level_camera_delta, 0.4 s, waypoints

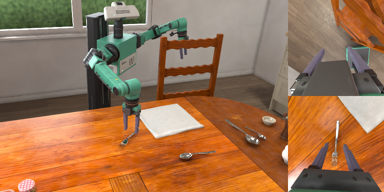R -33 762 1162, 0 100 0, 88 0 -47, 50. L 310 630 1945, 17 99 -3, -41 5 -91, 80. Camera 1552, 2 45 90, 100 -4 0

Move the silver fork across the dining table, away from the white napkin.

R500505500500500500500 L500505501499501500500
